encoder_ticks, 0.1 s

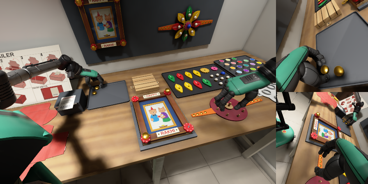R joints 97 31 -92 67 127 -80 -82, 545 -85 122, 0 0 -100, -40 92 0, 35, tips 15 22 124, 24 72 125, 7 72 125, -10 40 66, -21 39 60. L joints 79 78 -89 55 135 -57 -74, 494 584 24, 0 0 -100, -84 55 -1, 32, tips 16 -23 125, 24 -70 126, 7 -70 126, -9 -40 66, -21 -39 59. Torso joints 224. Base. Head 30 35. Camera 141 44 481, 62 41 -67, 49 -87 -7
3153,2395,1002,2806,3489,1134,1117,35,15,22,124,24,72,125,7,72,125,-10,40,66,-21,39,60,2947,2934,1037,2675,3579,1400,1210,32,16,-23,125,24,-70,126,7,-70,126,-9,-40,66,-21,-39,59,224,0,0,2048,2389,2445

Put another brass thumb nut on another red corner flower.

3151,2394,1001,2803,3489,1134,1115,35,15,21,124,24,72,125,6,71,125,-10,40,66,-21,39,60,2962,2927,998,2664,3606,1411,1191,32,16,-22,125,24,-70,126,7,-70,126,-10,-40,66,-21,-39,59,225,0,0,2048,2388,2444
